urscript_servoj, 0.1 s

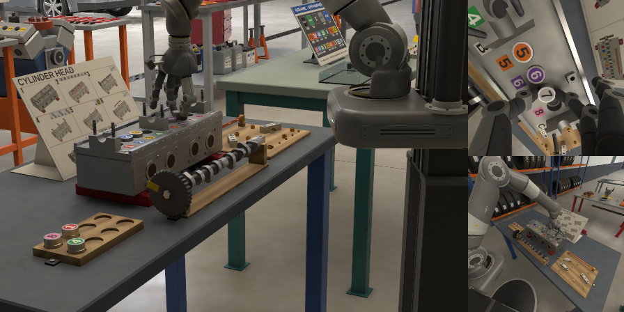R joints 15 35 -22 100 3 52 -3, 547 -313 160, 5 -6 -100, 57 -82 7, 28, tips 0 -26 175, 30 95 177, 0 26 178, -30 95 176. Torso joints 806. Base. Camera 327 1646 614, 3 -96 -29, -100 -3 -1
servoj([0.2665, 0.6094, -0.3821, 1.7421, 0.0439, 0.8990, -0.0442])
rq_move(208)
set_thumb([0.000, -0.026, 0.175])
set_index([0.030, 0.095, 0.177])
set_middle([0.000, 0.026, 0.178])
set_ring([-0.030, 0.095, 0.176])
set_torso([0.806])
set_base([0.000, 0.000, 0.0000])

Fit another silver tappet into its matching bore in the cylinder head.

servoj([0.2664, 0.6098, -0.3819, 1.7421, 0.0446, 0.8981, -0.0437])
rq_move(204)
set_thumb([0.000, -0.028, 0.175])
set_middle([0.000, 0.027, 0.178])
set_ring([-0.030, 0.096, 0.176])
set_base([0.000, 0.000, -0.0001])
